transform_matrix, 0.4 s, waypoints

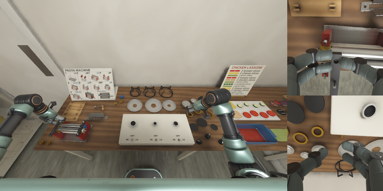R 490 -329 193, 30 3 -95, -12 99 0, 24, tips 0 -21 146, 12 20 147, -12 20 147. L 430 570 137, 1 0 -100, -4 -100 0, 10, tips 0 15 128, 12 -12 130, -12 -12 130. Base. Head 0 49. Camera 132 1 757, 65 0 -76, 0 -100 0
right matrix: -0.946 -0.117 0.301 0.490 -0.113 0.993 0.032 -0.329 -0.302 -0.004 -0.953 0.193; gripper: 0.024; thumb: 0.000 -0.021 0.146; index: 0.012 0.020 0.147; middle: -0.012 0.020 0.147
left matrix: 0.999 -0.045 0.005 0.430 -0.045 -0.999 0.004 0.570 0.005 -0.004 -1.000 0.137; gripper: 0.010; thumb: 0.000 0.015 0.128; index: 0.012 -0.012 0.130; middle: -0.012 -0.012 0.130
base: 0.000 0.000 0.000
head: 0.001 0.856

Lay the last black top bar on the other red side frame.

right matrix: -0.946 -0.117 0.301 0.489 -0.113 0.993 0.032 -0.329 -0.303 -0.004 -0.953 0.193; middle: -0.012 0.020 0.146
left matrix: 0.999 -0.045 0.005 0.428 -0.045 -0.999 0.009 0.570 0.004 -0.010 -1.000 0.133; gripper: 0.000; thumb: 0.000 -0.005 0.114; index: 0.012 0.006 0.119; middle: -0.012 0.006 0.119
head: 0.002 0.855
